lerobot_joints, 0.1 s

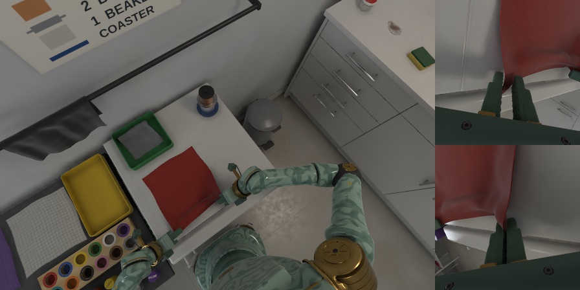R joints 36 55 -58 125 85 -68 77, 351 -127 878, 9 56 -82, -1 -83 -56, 2. L joints 34 45 -57 124 81 -75 84, 350 77 880, 8 -58 -81, 0 -81 58, 14. Torso joints 353. Base. Camera 307 -72 1795, 25 -18 -95, -58 -82 0
{"right_j1.pos": 35.5, "right_j2.pos": 54.8, "right_j3.pos": -58.2, "right_j4.pos": 125.1, "right_j5.pos": 84.5, "right_j6.pos": -68.3, "right_j7.pos": 77.4, "right_grip.pos": 2, "left_j1.pos": 34.4, "left_j2.pos": 45.1, "left_j3.pos": -57.0, "left_j4.pos": 124.3, "left_j5.pos": 80.8, "left_j6.pos": -75.1, "left_j7.pos": 84.0, "left_grip.pos": 13, "t1.pos": 353.4, "forward.pos": 0.0, "left.pos": 0.0, "turn_left.pos": 0.0}

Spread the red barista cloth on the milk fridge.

{"right_j1.pos": 35.7, "right_j2.pos": 55.3, "right_j3.pos": -57.9, "right_j4.pos": 124.9, "right_j5.pos": 86.0, "right_j6.pos": -68.1, "right_j7.pos": 76.5, "right_grip.pos": 13, "left_j1.pos": 35.0, "left_j2.pos": 45.4, "left_j3.pos": -57.0, "left_j4.pos": 124.6, "left_j5.pos": 81.7, "left_j6.pos": -75.9, "left_j7.pos": 84.7, "left_grip.pos": 14, "t1.pos": 353.4, "forward.pos": 0.0, "left.pos": 0.1, "turn_left.pos": 0.0}
